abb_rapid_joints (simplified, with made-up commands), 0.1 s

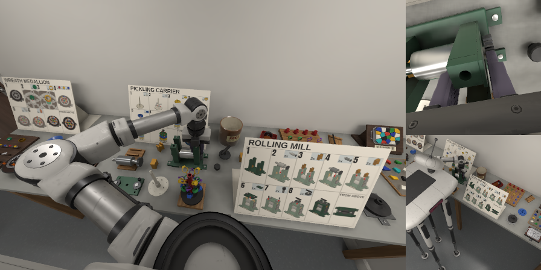R joints -77 100 88 124 81 86 -49, 625 94 966, 0 0 -100, 3 -100 0, 32. Torso joints 664. Base. Head 9 46. Camera 250 12 1457, 69 10 -72, 15 -99 0
MoveAbsJ [-76.5,99.6,87.7,124.3,80.9,86.4,-49.4], v10, fine, tool0;
g_MoveTo 31.8;
Set_torso [664.4];
Set_base [0.0,0.0,0.0];
Set_head [8.6,45.7];

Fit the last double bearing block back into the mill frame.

MoveAbsJ [-76.7,100.1,86.6,124.3,79.9,87.0,-49.4], v50, fine, tool0;
Set_base [-0.1,-0.1,0.0];
Set_head [8.4,45.7];
